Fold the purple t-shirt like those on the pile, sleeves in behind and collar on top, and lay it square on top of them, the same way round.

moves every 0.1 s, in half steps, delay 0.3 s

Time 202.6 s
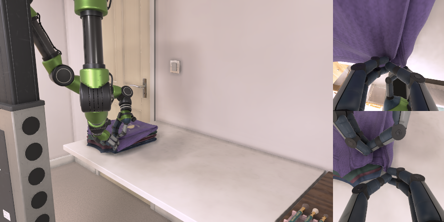C514 R435632587547574548581484444000t500498640i512506644m488503643e442545478 L436625603464592483567513427000t500502640i512492644m488496643e376540582

Rm500486493
Rt500515491i500486493
Lm500513494
hold
Lt500485491
hold
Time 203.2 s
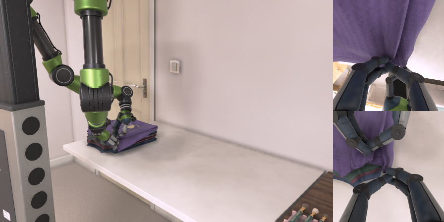C514 R435632587547574548581484444000t500500640i512503643m488502643e442545478 L436625603464592483567513427000t500500640i512492645m488497643e376540582

Rt500492505i500503503m500503503
Rt500494506i500501503m500502503
Rm500500503 Li500517491
Rt500500503i500497501m500497501
Rt500502501i500495500m500496500
Rt500507497i500492497m500493497
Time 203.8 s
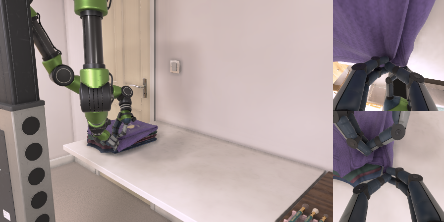C514 R435632587547574548581484444000t500497643i512505646m488504645e442545478 L436625603464592483567513427000t500500640i512492645m488497643e376540582

Rt500518489i500483491m500484491
R498498494t500526482i500476486m500477486 L498494499
R497496490499498498500 L498490499499500498500
R496496487498496499500t500523485i500479488m500479488 L498486501
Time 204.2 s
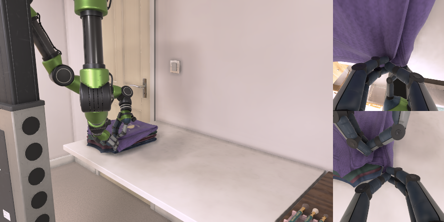C514 R435632587547574548581484444000t500497645i512503648m488503647e442545478 L436625603464592483567513427000t500500640i512492645m488497643e376540582

R496496487497496497500 L498484501499498496500
R497498488497496497500 L498486501
hold
hold
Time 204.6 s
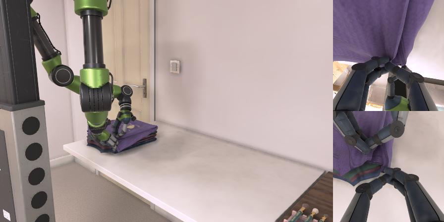C514 R435632586547574548582484445000t500501642i512499646m488500645e442545477 L436624603465592483567512427000t500500640i512492645m488497643e375541581

hold
Rt500494503i500505501m500504501
Rt500493503m500505502
Rt500493502i500505501m500505501 Li500516492
Rt500496501i500502500m500502500
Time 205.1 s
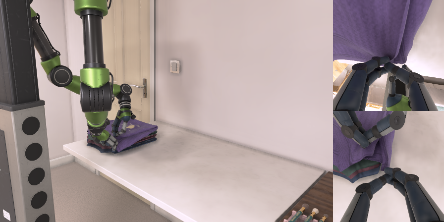C514 R435632584547574548583481447000t500501642i512499646m488500645e442545476 L436622603466592483568511427000t500500640i512493644m488497643e374541581

Rt500496501
Rt500497501i500501500m500501500
Rt500497501 Li500516492
hold
R499498496498498499500t500496501i500502500m500502500 L498496501
R500496492495492495500t500491502i500506501m500506501 L498490501499500498500
R501496489491488492500t500486502i500511501m500511501 L496486501497498497500
R501496487489484491500t500485503i500512502m500513502 L496482501496498495500
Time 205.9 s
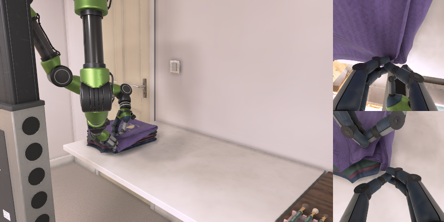C514 R435632584547574548583482447000t500498643i512503646m488503646e442545476 L436623603466592483568511427000t500500640i512494644m488497643e374541581

R501496487487482491500t500491501i500508501m500508501 L495482504496498495500
R503496489487480491500t500497500i500503500 L495482505496498495500
R504496491487480489500m500500499 L495482505496498495500
R506496490486478487500t500501500 L493480506496498495500
